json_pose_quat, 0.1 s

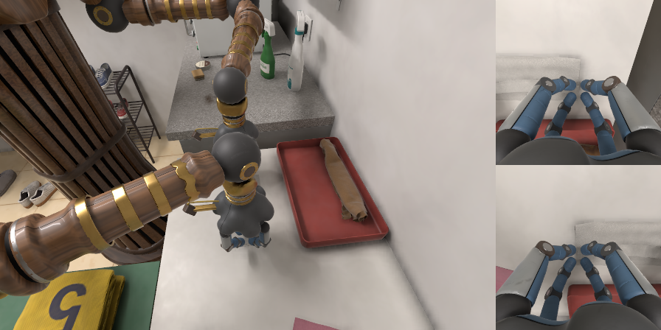R 715 -208 871, 0 0 -100, 34 94 0, 20, tips 0 -20 178, 20 0 179, 0 20 178, -20 0 179. L 616 6 871, 0 0 -100, -94 34 0, 20, tips 0 20 179, 20 0 179, 0 -20 178, -20 0 179. Base. Camera 834 -444 1419, -26 62 -74, 94 33 -5
{"right": {"position": [0.715, -0.208, 0.871], "rotation": [0.001, -0.174, -0.985, -0.001], "gripper": 0.020, "thumb": [0.000, -0.020, 0.178], "index": [0.020, 0.000, 0.179], "middle": [0.000, 0.020, 0.178], "ring": [-0.020, 0.000, 0.179]}, "left": {"position": [0.616, 0.006, 0.871], "rotation": [0.001, -0.573, 0.820, 0.002], "gripper": 0.020, "thumb": [0.000, 0.020, 0.179], "index": [0.020, 0.000, 0.179], "middle": [0.000, -0.020, 0.178], "ring": [-0.020, 0.000, 0.179]}, "base": [0.000, 0.000, 0.000]}

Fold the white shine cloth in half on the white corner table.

{"right": {"position": [0.715, -0.208, 0.868], "middle": [0.000, 0.020, 0.179], "ring": [-0.020, 0.000, 0.178]}, "left": {"position": [0.616, 0.006, 0.868]}}
